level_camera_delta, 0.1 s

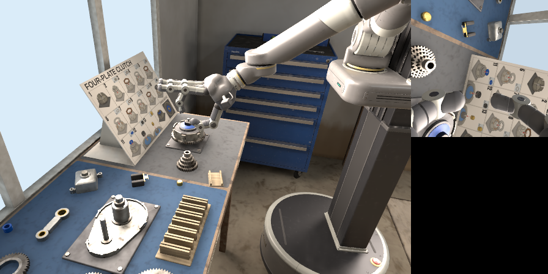R -48 399 800, -78 62 -9, -62 -78 -2, 32, tips 0 -31 157, 30 124 157, 0 25 160, -30 122 160. Camera 570, 2 51 86, 100 -4 0

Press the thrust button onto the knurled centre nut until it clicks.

R499508478494516498497t500504500i500500500m500500500r500503497
